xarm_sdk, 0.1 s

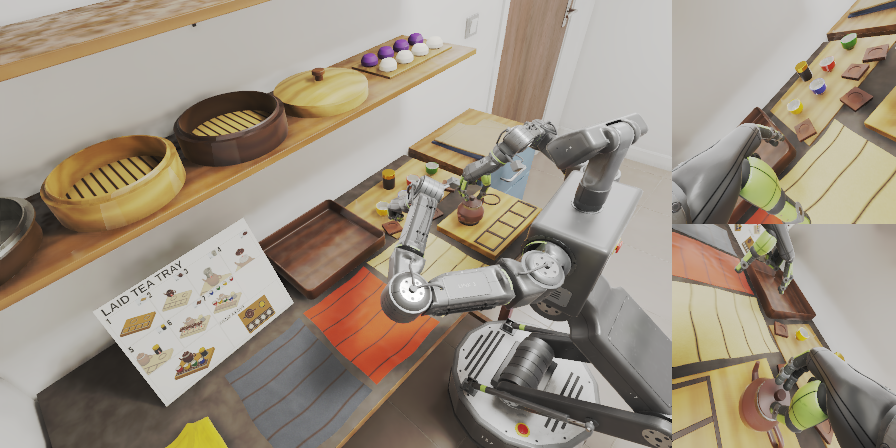R 339 -83 129, 0 0 -100, 81 58 0, 23, tips 15 28 124, 24 66 125, 7 66 125, -10 41 65, -22 39 59. L 421 171 146, 0 0 -100, -94 34 0, 96, tips 15 12 123, 24 -106 124, 7 -106 126, -10 -40 66, -22 -39 59. Base. Camera -74 903 939, 56 -50 -66, -73 -67 -11
right.set_servo_cartesian([338.6, -83.5, 128.9, -179.9, -0.4, 125.5])
right.set_gripper_position(204)
right.move_thumb(15.5, 27.6, 124.3)
right.move_index(24.2, 65.6, 125.1)
right.move_middle(6.5, 65.8, 125.4)
right.move_ring(-9.9, 41.4, 64.6)
right.move_little(-21.5, 39.3, 58.6)
left.set_servo_cartesian([420.6, 170.9, 145.6, 179.7, 0.2, -109.9])
left.set_gripper_position(850)
left.move_thumb(15.0, 12.4, 123.0)
left.move_index(23.6, -105.8, 124.1)
left.move_middle(6.7, -106.4, 125.6)
left.move_ring(-10.0, -40.3, 65.6)
left.move_little(-21.6, -39.1, 59.0)
base.move(0.0, 0.0, 0.0)

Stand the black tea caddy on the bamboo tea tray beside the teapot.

right.set_servo_cartesian([339.5, -83.2, 132.0, -179.9, -0.4, 125.5])
right.set_gripper_position(203)
right.move_thumb(15.4, 27.7, 124.3)
right.move_index(24.6, 65.8, 125.1)
right.move_middle(6.6, 65.7, 125.4)
right.move_ring(-9.9, 40.2, 65.2)
right.move_little(-20.8, 38.8, 59.5)
left.set_servo_cartesian([420.6, 170.9, 145.6, 179.8, 0.2, -109.8])
left.move_thumb(15.0, 12.3, 123.1)
left.move_index(23.6, -105.9, 124.8)
left.move_middle(6.8, -106.4, 125.6)
left.move_ring(-10.1, -40.6, 64.9)
left.move_little(-21.4, -39.2, 59.1)
